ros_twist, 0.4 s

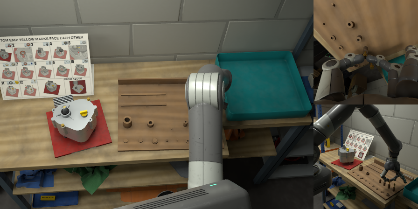R 585 -210 76, 0 0 -100, 77 -64 0, 4, tips 0 -16 158, 30 113 166, 0 11 160, -30 112 167. Base. Camera -160 240 1441, 52 -15 -84, -21 -98 4

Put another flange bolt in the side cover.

twist: {linear: {x: 0.000, y: 0.000, z: 0.020}, angular: {x: 0.00, y: 0.00, z: 0.00}}
gripper: {position: 0.000}
thumb: {thumb_x: 0.000, thumb_y: 0.002, thumb_z: -0.002}
index: {index_x: 0.000, index_y: -0.023, index_z: 0.013}
middle: {middle_x: 0.000, middle_y: -0.002, middle_z: -0.002}
ring: {ring_x: 0.000, ring_y: -0.025, ring_z: 0.015}
cmd_vel: {linear: {x: 0.000, y: 0.000}, angular: {z: 0.000}}
